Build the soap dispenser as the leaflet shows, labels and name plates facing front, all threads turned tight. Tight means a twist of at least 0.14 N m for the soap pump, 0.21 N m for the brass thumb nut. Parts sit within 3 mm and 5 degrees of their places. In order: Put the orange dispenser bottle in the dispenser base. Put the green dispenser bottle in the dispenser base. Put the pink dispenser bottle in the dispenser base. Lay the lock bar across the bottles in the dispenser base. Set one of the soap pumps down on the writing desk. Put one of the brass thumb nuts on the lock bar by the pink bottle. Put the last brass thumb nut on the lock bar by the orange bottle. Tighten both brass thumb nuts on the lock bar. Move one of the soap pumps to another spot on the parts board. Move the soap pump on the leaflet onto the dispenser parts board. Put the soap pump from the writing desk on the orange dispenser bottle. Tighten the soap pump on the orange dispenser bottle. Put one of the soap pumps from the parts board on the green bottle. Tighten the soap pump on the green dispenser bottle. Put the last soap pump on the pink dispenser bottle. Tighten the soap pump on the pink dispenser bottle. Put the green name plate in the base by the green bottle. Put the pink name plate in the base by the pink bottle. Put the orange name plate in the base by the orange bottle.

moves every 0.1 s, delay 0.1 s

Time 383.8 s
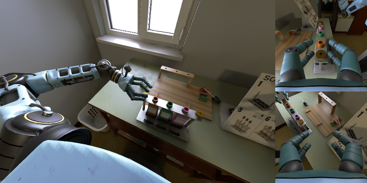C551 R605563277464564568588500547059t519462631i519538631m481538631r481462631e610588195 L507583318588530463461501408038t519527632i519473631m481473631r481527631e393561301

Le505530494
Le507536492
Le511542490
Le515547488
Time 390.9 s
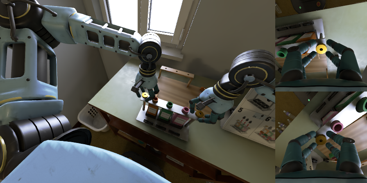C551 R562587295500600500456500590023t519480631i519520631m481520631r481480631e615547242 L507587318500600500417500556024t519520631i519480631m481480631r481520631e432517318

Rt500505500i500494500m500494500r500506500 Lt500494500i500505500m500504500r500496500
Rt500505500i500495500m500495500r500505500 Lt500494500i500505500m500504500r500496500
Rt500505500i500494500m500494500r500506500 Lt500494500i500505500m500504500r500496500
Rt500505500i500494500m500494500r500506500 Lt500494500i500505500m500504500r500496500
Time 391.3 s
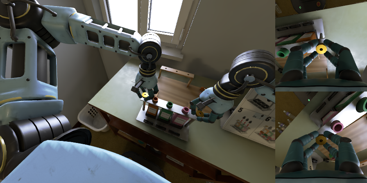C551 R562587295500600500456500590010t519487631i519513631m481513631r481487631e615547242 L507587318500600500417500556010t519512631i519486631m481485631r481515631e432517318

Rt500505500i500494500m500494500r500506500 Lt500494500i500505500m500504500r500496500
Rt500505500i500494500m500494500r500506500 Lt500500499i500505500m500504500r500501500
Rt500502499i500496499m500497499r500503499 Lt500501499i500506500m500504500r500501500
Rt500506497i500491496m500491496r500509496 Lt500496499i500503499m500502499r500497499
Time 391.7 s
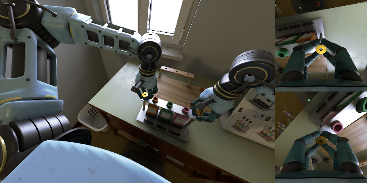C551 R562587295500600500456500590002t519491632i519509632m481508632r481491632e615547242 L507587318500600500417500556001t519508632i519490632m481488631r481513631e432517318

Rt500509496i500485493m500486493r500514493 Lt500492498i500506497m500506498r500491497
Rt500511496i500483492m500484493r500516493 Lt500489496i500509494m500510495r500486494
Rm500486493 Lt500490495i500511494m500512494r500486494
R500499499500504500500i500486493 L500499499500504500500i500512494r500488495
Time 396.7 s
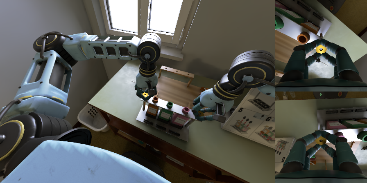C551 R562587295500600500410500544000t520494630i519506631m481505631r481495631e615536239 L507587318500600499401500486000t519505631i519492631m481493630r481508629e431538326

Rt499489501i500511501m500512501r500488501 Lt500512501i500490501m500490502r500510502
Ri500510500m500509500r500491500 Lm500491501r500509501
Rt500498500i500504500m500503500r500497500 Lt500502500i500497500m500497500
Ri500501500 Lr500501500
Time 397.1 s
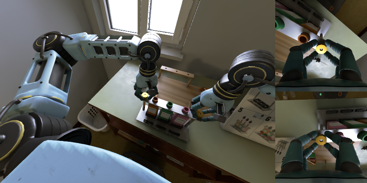C551 R562587295500600500410500544018t519482631i519517631m481517631r481483631e615536240 L507586318500600499401500486018t519518631i519483631m481483631r481517631e431538326

R500500499500488500500t500501500i500499500m500499500r500501500 L500500499500488500500t500499500m500501500r500498500e501495499
R500500499500466500500 L500500499500467500500m500501500
R500499499500446500500i500499500e500502501 L499499499501447500500m500501500
R499499499500437500500 L499499499500438500500
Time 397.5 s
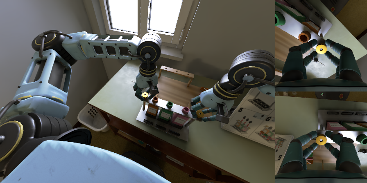C551 R562587295500600500404500529019t519483631i519518631m481517631r481482631e615537240 L507587318500600499404500471019t519518631i519483631m481482631r481518631e431537325

R499499499500434500500 L499499499500435500500
R499500499500434500500 L499500499500435500500
R500500499500434500500 L500500499500434500500e500492498
R500500499500434500500 L500499499500434500500
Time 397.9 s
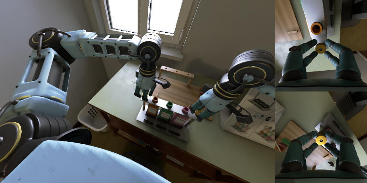C551 R562587295500600499413500451018t519483631i519517631m481517631r481483631e615538240 L507587318500600500453500412019t519517631i519483631m481483631r481517631e431535325

R500499499500433500500 L500499499500434500500
R499499499501433500500e500503501 L499499499500435500500
R499500499501434500500 L499500499500435500500
R499500499500434500500 L499499499501435500500
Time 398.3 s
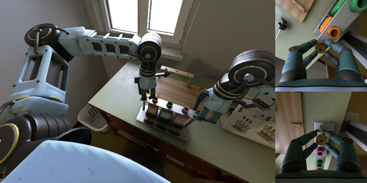C551 R562587295500600500477500403018t519483631i519517631m481517631r481483631e615540241 L507586318500600500532500405019t519517631i519483631m481483631r481517631e431532324

R500500499500434500500 L500499499501434500500e501492498
R500499499500433500500 L500499499501434500500
R500499499500433500500 L500500500500435500500
R500499499500434500500 L500500499500435500500e501491497
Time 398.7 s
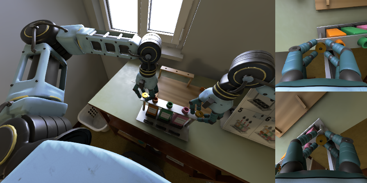C551 R562587295500600500556500417018t519483631i519517631m481517631r481483631e615542241 L507587318500600500591500459019t519517631i519483631m481483631r481517631e431530324

R499500500500434500500e500503501 L500500499500435500500
R500500499500434500500 L499499499501434500500
R500499499500434500500 L500499499501434500500
R500499499500434500500 L499499499500434500500
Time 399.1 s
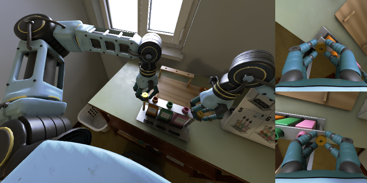C551 R562587295500600500599500485018t519483631i519517631m481517631r481483631e615543241 L507587318500600500592500538019t519517631i519483631m481483631r481517631e431526322

R499500499500434501500 L500499499500435500500e501491497
R499500499500433501500 L500500499500435500500
R500500499500433500500 L500500499500435500500e502487495
R500500499500434500500 L499500499500434500500
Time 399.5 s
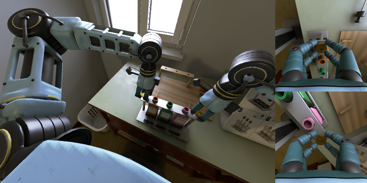C551 R562587295500600500578500563018t519483631i519517631m481517631r481483631e615545242 L507587318500600500535500594019t519517631i519483631m481483631r481517631e431524321

R500500499500434500500e500500500 L499499500500434500500
R500499499500434500500 L499499500500435500500
R500499500500434500500 L500499499500435500500
R499499499500434500500 L500499499500435500500
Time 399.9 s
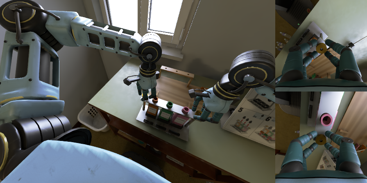C551 R562587295500600500506500600018t519483631i519517631m481517631r481483631e615546242 L507586318500600500456500590019t519517631i519483631m481483631r481517631e431520319

R499500499500446500500 L500499499500447500500e502489495
R499500499500468500500 L499500499500468500500
R500500499500487500500
hold
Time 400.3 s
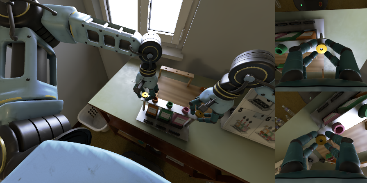C551 R562587295500600500443500582018t519483631i519517631m481517631r481483631e615547242 L507587318500600499410500543019t519517631i519483631m481483631r481517631e432516318

L500499499
hold
Rt500505500i500495500m500496500r500504500 Lt500494500i500505500m500505500r500495500
hold
Rt500506500i500495500m500496500r500504500 Lt500494500i500505500m500505500r500495500
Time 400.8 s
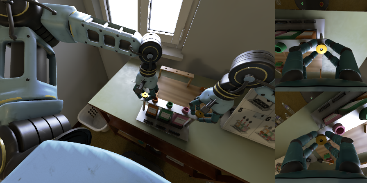C551 R562587295500600500441500581017t519484631i519517631m481516631r481483631e615547242 L507587318500600499409500541017t519516631i519483631m481483631r481516631e432516318

Rt500506500i500495500m500496500r500504500 Lt500494500i500505500m500505500r500499500
Rt500501500i500495500m500496500r500504500 Lt500494500i500505500m500505500
Ri500494499m500496500r500504500 Lt500494500i500505500m500505500
Ri500500499m500501500r500504500 Lt500499500i500505500m500500499
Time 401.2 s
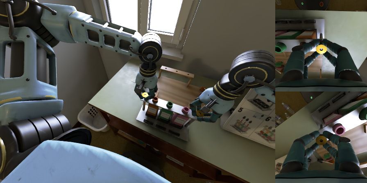C551 R562587295500600500441500581006t519489632i519511632m481512631r481488631e615547242 L507587318500600499409500541003t519509632i519489631m481489631r481514632e432516318

Rm500501500r500504500 Lt500498499m500502499r500498499
Rt500503499i500497499m500498499r500501499 Lt500495498i500505498m500508497r500493498
Rt500506498i500490497m500492498r500505498 Lt500491496i500508496m500513495r500488496
Rt500508497i500487495m500489496r500507496 Lt500489495i500512493m500515494r500486494
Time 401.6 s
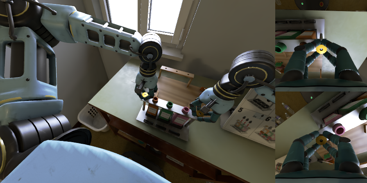C551 R562587295500600500441500581007t519488632i519511631m481512631r481491631e615547242 L507587318500600499409500541000t519508632i519493631m481490631r481514631e432516318

Rt500507497r500508496 Lt500493497i500507496m500510496r500491496
R500499499500512500500i500490496m500493497 L500499499500512500500t499493497m500509496r500492497
R499499499500534500500i500490496m500493497r500508497 L499499499500534500500
R500499499500554500500t499506497i500489495m500492496r500509496 L499499499500553500500i500509496
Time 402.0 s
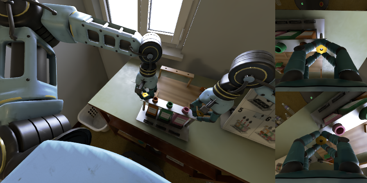C551 R562587295500600500444500583001t519491630i519508631m481507630r481492630e615548242 L507587318500600499410500545000t519505631i519493631m481493631r481509630e432516318

R500499499500564500500t499506498i500489495m500491496r500509496 L499499499500562500500m500508496
R500499499500566500500i500489495m500490496r500509496 L500499499500565500500t499493497i500511496m500509496r500492497e499509505
R500499499500566500500t500506498 L500499499500565500500t499492496i500512495m500511495r500491496
R500499499500566500500r500510496e500494499 L500499499500566500500i500513494r500490496
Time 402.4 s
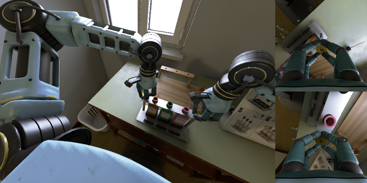C551 R562587295500600500512501599000t519492630i519506630m481506630r481494630e615547242 L507587318499600499461501592000t519505631i519493631m481494630r481509630e431520320

R500499499500567500500i500489495 L500499499500566499500
R499499499500567499500 L500499499500566499500t499492496
R499499499500567499500 L500499499500565499500m500510495r500491496
R499499499501566500500 L500499499501565500500e500508503
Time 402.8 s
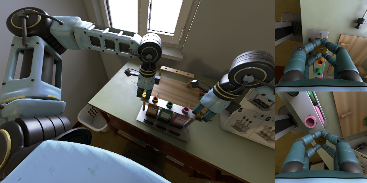C551 R562587295500600499581500558000t519493630i519506630m481506630r481494630e615545242 L507587318500600500541501591000t520504631i519493631m481495630r481507630e431524322

R499499499501566500500e500495499 L500499499501565500500
R499499499501566500500 L501499499500566500500
R499499500500567500500 L501499499500566500500
R500499500500567500500 L501499498500566500500
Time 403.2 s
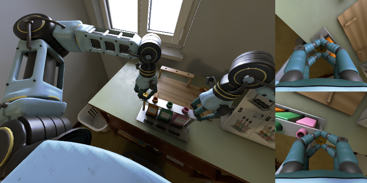C551 R562587295500600500598500480000t519493630i519506630m481506630r481494630e615544241 L507587318500600500594500534000t520502630i519494630m481496630r481507630e431527323

R500499500500567500500e499493500 L500499498500565500500e500507502
R500499500500566500500 L500499498500565500500
R500499500500566500500 L501499498500566500500
R500499500500566500500 L501499498500566500500
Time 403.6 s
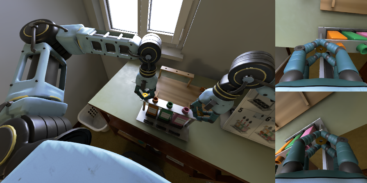C551 R562587295500600500551500414000t519493630i519506630m481507630r481494630e615542241 L507587318500600500589501454000t520502630i519494630m481496630r481507630e431530324

R500499500500567499500 L500499498500566500500e500506502
R500499500500567499500 L500499498499566500500
R500499500500567500500 L500499498499566500500
R500499500501566500500e499493499 L500499498500565500500
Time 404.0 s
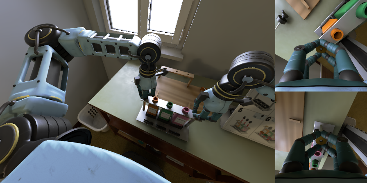C551 R562587295500600499471500404000t519493630i519506630m481507630r481494630e615541241 L507587318500600500527500404000t520502630i519494630m481496630r481507630e431533324

R500499500501566500500 L500499498500565500500e501504501
R500499500500567500500 L500499498500566500500
R500499500500567500500 L500499498500566500500
R500499499500567500500 L500499498500566500500
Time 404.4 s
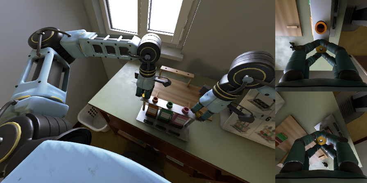C551 R562587295500600500410500457000t519493630i519506630m481507630r481494630e615538240 L507587319500600500449500414000t520502630i519494630m481496630r481507630e431535325

R500499499500566500500t499506497i500488494m500489495r500510495 L500499498500565500500e502504501
R501499499500554500500 L500499498500553501500
R500499499500532500500 L500498498500532501500
hold
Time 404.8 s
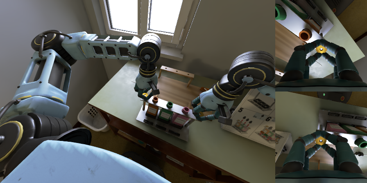C551 R562587295500600500406500534000t519494629i519505630m481507630r481494630e615537239 L507587318500600500403500475000t520502630i519494630m481496630r481507630e431537325

R500499499500503500500
Rt500504498i500491496m500491496r500508496
Rt500503499i500493497m500493497r500506497
Rt500502500i500494498m500495498r500505498 Lt499496498i500510495m500508496r500493496
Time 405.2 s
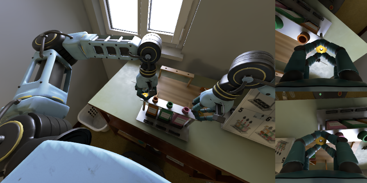C551 R562587295500600500410500544000t519494629i519505630m481506630r481494630e615536239 L507587318500600500401500486000t520502630i519494630m481496630r481507630e431537325

Rt499497500i500501499m500501499r500499499 Lt499503500i500502498m500500499r500499499
Rt499492501i500509500m500508501r500492501 Lt499512501i500492500m500491501r500507501
Rt499490501i500511500m500510501r500490501 Lt499514501i500489501m500488501r500509502
Rt500490501i500511501m500510501r500489501 L499499498t499513501i500489501m500487501r500510501
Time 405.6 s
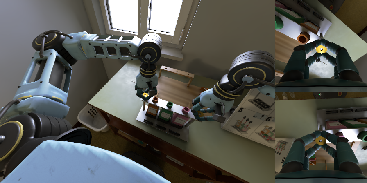C551 R562587295500600500410500544000t519491630i519507630m481508630r481492630e615536239 L507587318500600500401500486000t520506630i519492630m481494630r481509630e431537325

Ri500508501 Lm500489501r500508501
Rt500499500i500503500m500502500r500497500 Lt500502500i500498500m500494500r500503500
Lt500499500m500499500r500500501
R500499500500488500500i500499500r500501500 L500499499500488500500m500502500r500499500
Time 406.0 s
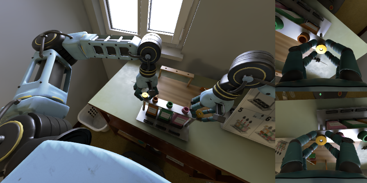C551 R562587295500600500410500544020t519482631i519518631m481518631r481482631e615536240 L507587318500600500401500486020t519518631i519482631m481481631r481519631e431537326

R500499499500466500500e500499500 L500499499500466499500r500499500
R500499499500446500500 L500499499500447499500m500502500
R499500499500436500500 L499500499500437500500
R499500499500434500500 L499500499500435500500
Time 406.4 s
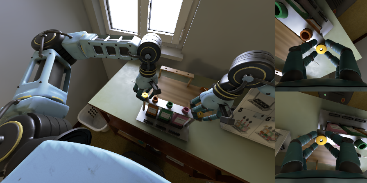C551 R562587295500600500401500511018t519483631i519517631m481517631r481483631e615536240 L507587318500600500411500454018t519517631i519483631m481482631r481518631e431536325

R500500499500434500500 L499500499500435500500e500492498
R500499499500434500500 L500499499500435500500
R499499499500433500500 L500499499500435500500
R499499499501433500500 L500499499500434499500
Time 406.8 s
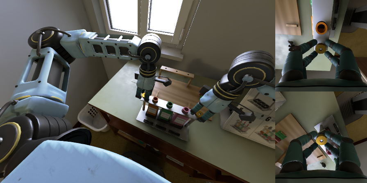C551 R562587295500600499424500435018t519483631i519517631m481517631r481483631e615539240 L507587318500600500472500404018t519517631i519483631m481483631r481518631e431534325

R500500499501433500500 L499499500501434500500
R500500499501434500500e500503501 L499499499501434500500e500492498
R500500499500434500500 L500499499500435500500
R499500499500434500500 L500500499500435500500
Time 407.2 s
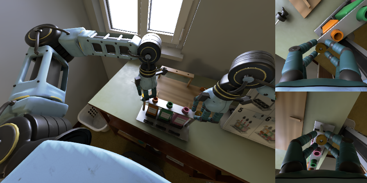C551 R562587295500600500497500400018t519483631i519517631m481517631r481483631e615541241 L507587318500600500551500414018t519517631i519483631m481483631r481518631e431532324

R499499499500433500500 L499500499500435500500e500491497
R500499499500433500500 L499500499501434500500
R500499499501434500500 L500499499501434500500
R500500499501434500500e500502500 L500499499500435500500
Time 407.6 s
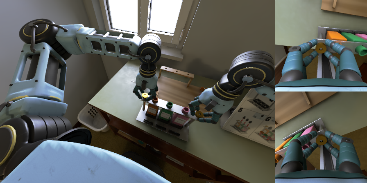C551 R562587295500600499572500431018t519483631i519517631m481517631r481483631e615543241 L507587318500600500598500479018t519517631i519483631m481483631r481518631e431529323

R500500499501434500500 L500499499500435500500
R500500499500433500500 L499499499500435500500e501491497
R499499499500433500500 L500499499500434500500
R499499499500433500500 L500500499500434500500
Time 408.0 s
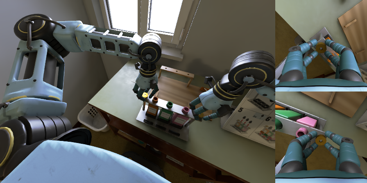C551 R562587295500600500600500506018t519483631i519517631m481517631r481483631e615544241 L507587318500600500582500557018t519517631i519483631m481483631r481518631e431526322

R499500499500434500500 L500500499500434500500e502490496
R500500499500434500500 L499500499500435500500
R500499499500434500500 L499499499500435500500
R500499499500434500500 L500499499500435500500
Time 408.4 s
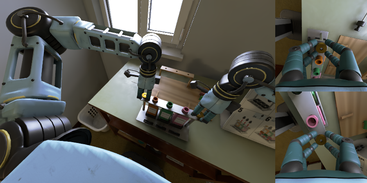C551 R562587295500600500563500578018t519483631i519517631m481517631r481483631e615546242 L507587318500600500515500599018t519517631i519483631m481483631r481518631e431523321

R500500500500433500500e499502501 L500499500500435500500e503488495
R500500500500433500500 L500499500500434500500
R499500499500434500500 L499499499500434500500
R499499499500446500500 L499500499500447500500
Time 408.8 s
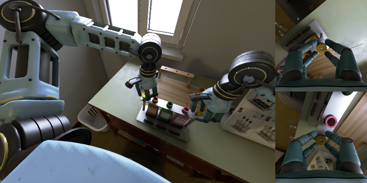C551 R562587295500600500485500599018t519483631i519517631m481517631r481483631e615547242 L507587318500600500438500579018t519517631i519483631m481483631r481518631e432519319

R499500499500468500500 L499500499500469500500
hold
L500499499500497500500
R500499499
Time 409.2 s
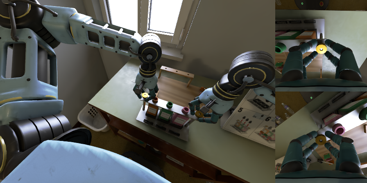C551 R562587295500600500440500580018t519483631i519517631m481517631r481483631e615548242 L507587318500600500409500541018t519517631i519483631m481483631r481518631e432517318

hold
hold
Rt500505500i500495500m500495500r500504500 Lt500496500i500505500m500505500r500495500
hold
Rt500505500i500495500m500495500r500504500 Lt500496500i500505500r500495500
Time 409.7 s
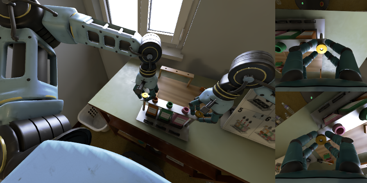C551 R562587295500600500440500580016t519484631i519516631m481516631r481484631e615548242 L507587318500600499409500541016t519516631i519484631m481484631r481517631e432517318

Rt500505500i500495500m500495500r500504500 Lt500495500i500505500m500505500
Rt500503500i500495500m500495500r500504500 Li500505500m500505500r500500499
Rt500499500i500495500m500495500r500504500 Lt500495500i500505500m500505500
Ri500500499m500500499r500504501 Lt500495500i500505500m500501500
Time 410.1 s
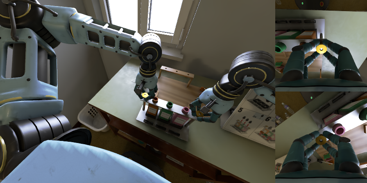C551 R562587295500600500440500580006t519489631i519511631m481511631r481489631e615548242 L507587318500600499409500541004t519510631i519490631m481489631r481514632e432517318

Rt500502499i500498499m500499499r500499500 Lt499500500i500505500m500499500
Rt500506498i500493497m500494498r500504498 Lt500498498i500504498m500506497r500494498
Rt500508497i500489496m500489496r500508496 Lt500495497i500507496m500512495r500489497
R500500499500512500500i500489496r500509496 L499500500500512500500
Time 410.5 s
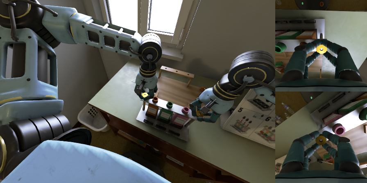C551 R562587295500600500441500580005t519489631i519510631m481509631r481490631e615548242 L507587318500600499409500541000t519509631i519494631m481491631r481514631e432517318

R500499499500534500500m500492497 L499500499500534500500m500509496r500492497
R499499499500554500500 L499499499500553500500t500495498i500508496m500509496r500493497
R499499499500564500500t500507497i500490495m500492496r500507496e500494499 L499499499500563500500t499495498i500509496m500509496r500492497e500508504
R500499499500566500500i500490495m500491496r500509496 L499499499500565500500t499494497i500511495m500510495r500491496
